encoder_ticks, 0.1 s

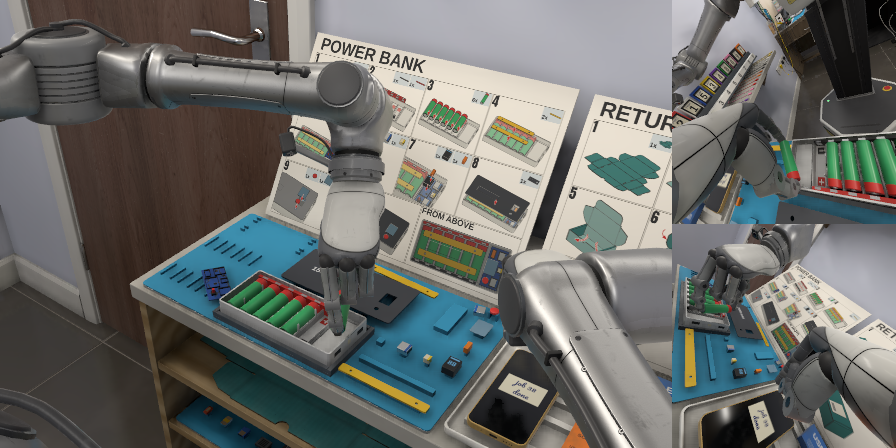R joints 39 69 -42 113 78 -39 -2, 657 -265 82, 18 19 -97, 64 72 26, 0, tips 23 48 87, 19 52 135, 7 47 80, -11 44 72. L joints 82 22 -70 74 120 -83 -81, 586 -75 71, -1 -2 -100, 82 57 -1, 41, tips 12 -11 134, 17 -87 136, 7 -48 68, -11 -47 60. Torso joints 651. Base. Camera 65 -489 604, 66 53 -53, 63 -78 0
2497,2832,1565,3330,2934,1602,2022,0,23,48,87,19,52,135,7,47,80,-11,44,72,2981,2299,1255,2889,3418,1105,1126,41,12,-11,134,17,-87,136,7,-48,68,-11,-47,60,651,0,0,2048

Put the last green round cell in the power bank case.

2497,2832,1565,3330,2934,1602,2023,0,23,47,86,18,52,135,6,47,81,-11,44,72,2985,2274,1257,2849,3418,987,983,26,12,-21,134,17,-78,135,7,-48,68,-11,-46,61,651,0,0,2048
